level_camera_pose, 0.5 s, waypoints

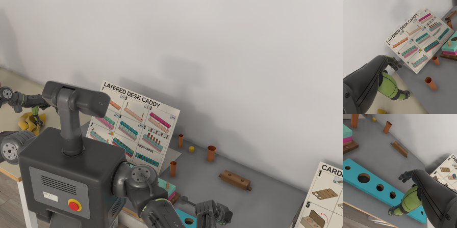R 212 1235 1094, 4 100 6, 53 -7 85, 87, tips 15 -4 124, 24 98 126, 6 98 126, -10 40 66, -21 39 59. L -479 1117 1575, 32 94 16, -78 35 -52, 70, tips 15 -5 124, 24 -89 125, 6 -90 125, -10 -40 66, -21 -39 59. Base. Camera 1300, 3 57 82, 100 -4 0
R553809523504600506553493585087t500500500i500500500m500500500r500500500l500500500 L380779644532594516422535448070t500500500i500500500m500500500r500500500l500500500 B500500500

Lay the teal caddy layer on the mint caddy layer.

R553816524504600506553493585068t500510500i500491500m500490500 Lt500501500r500499500
